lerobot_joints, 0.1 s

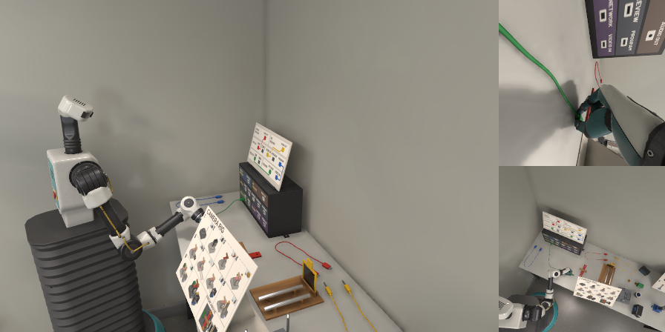R joints 14 7 101 -43 -85 4, 440 -416 15, -27 -63 -73, 91 -42 3, 1, tips 13 35 124, 18 59 126, 6 44 68, -10 40 60, -21 39 54. Torso joints 317. Base. Camera -175 -1496 824, 56 76 -33, 80 -60 -2
{"j1.pos": 14.0, "j2.pos": 6.9, "j3.pos": 100.7, "j4.pos": -42.8, "j5.pos": -85.1, "j6.pos": 3.8, "grip.pos": 1, "thumb_x.pos": 13.2, "thumb_y.pos": 35.1, "thumb_z.pos": 124.0, "index_x.pos": 18.0, "index_y.pos": 58.5, "index_z.pos": 126.0, "middle_x.pos": 6.4, "middle_y.pos": 43.9, "middle_z.pos": 67.8, "ring_x.pos": -9.6, "ring_y.pos": 39.9, "ring_z.pos": 59.9, "little_x.pos": -20.8, "little_y.pos": 38.9, "little_z.pos": 54.0, "t1.pos": 317.1, "forward.pos": 0.0, "left.pos": 0.0, "turn_left.pos": 0.0}

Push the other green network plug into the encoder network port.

{"j1.pos": 14.5, "j2.pos": 7.0, "j3.pos": 101.4, "j4.pos": -42.3, "j5.pos": -86.1, "j6.pos": 2.9, "grip.pos": 0, "thumb_x.pos": 19.2, "thumb_y.pos": 60.6, "thumb_z.pos": 113.5, "index_x.pos": 21.0, "index_y.pos": 32.0, "index_z.pos": 113.5, "middle_x.pos": 6.4, "middle_y.pos": 43.9, "middle_z.pos": 64.8, "ring_x.pos": -9.7, "ring_y.pos": 40.0, "ring_z.pos": 58.6, "little_x.pos": -20.6, "little_y.pos": 39.4, "little_z.pos": 52.6, "t1.pos": 317.0, "forward.pos": 0.0, "left.pos": 0.0, "turn_left.pos": 0.0}
